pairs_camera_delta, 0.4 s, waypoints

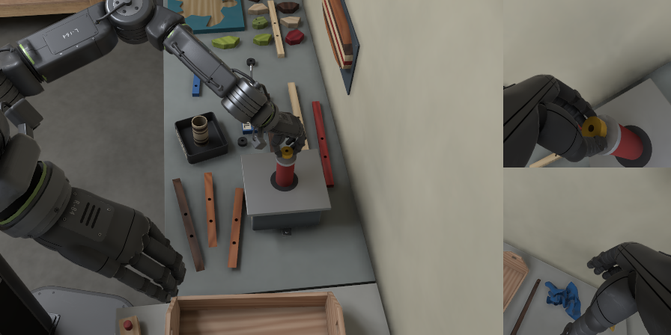R -123 94 527, -1 60 80, 99 12 -9, 81, tips 13 -10 103, 18 89 104, 3 90 105, -11 90 102, -24 88 86. L 81 -37 1185, 0 60 80, -96 23 -18, 21, tips 14 -20 105, 18 -54 105, 3 -54 105, -11 -49 103, -23 -50 92. Base. Camera 1147, 0 -60 -80

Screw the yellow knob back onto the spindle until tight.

R: position x=+1 y=-2 z=+1 | L: position x=+36 y=-13 z=+11 rotation rx=+0.2 ry=-1.2 rz=-1.4 grip=+5 thumb thumb_x=-1 thumb_y=+2 thumb_z=-1 index index_x=+0 index_y=-4 index_z=+0 middle middle_x=+0 middle_y=-5 middle_z=+0 ring ring_x=+0 ring_y=-4 ring_z=+0 little little_x=+0 little_y=-4 little_z=+0 | base forward=+0 left=+0 turn_left=+0.0
